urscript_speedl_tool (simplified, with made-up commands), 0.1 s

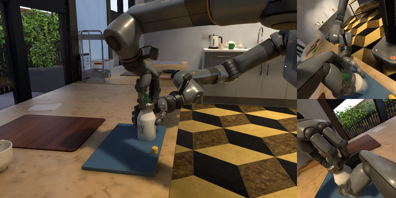R -7 244 662, -32 38 -87, -94 0 35, 51, tips 17 10 124, 26 77 125, 6 78 125, -15 75 121. L -1 184 657, -1 100 1, -48 0 -88, 43, tips 18 -14 124, 26 -72 125, 6 -74 125, -14 -43 56. Camera 313, 0 26 97, 100 0 0

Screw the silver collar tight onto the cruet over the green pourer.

right: speedl(in_tool([0.000, 0.000, 0.000, 0.00, 0.00, 0.00]), a=5)
right: rq_move(158)
right: set_thumb([0.000, 0.000, 0.000])
right: set_index([0.000, 0.000, 0.000])
right: set_middle([0.000, 0.000, 0.000])
right: set_ring([0.000, 0.000, 0.000])
left: speedl(in_tool([0.001, -0.003, 0.000, 0.00, 0.00, 0.00]), a=5)
left: rq_move(125)
left: set_thumb([-0.003, 0.021, 0.000])
left: set_index([0.006, -0.052, 0.001])
left: set_middle([0.000, -0.027, 0.000])
left: set_ring([0.000, 0.006, 0.015])
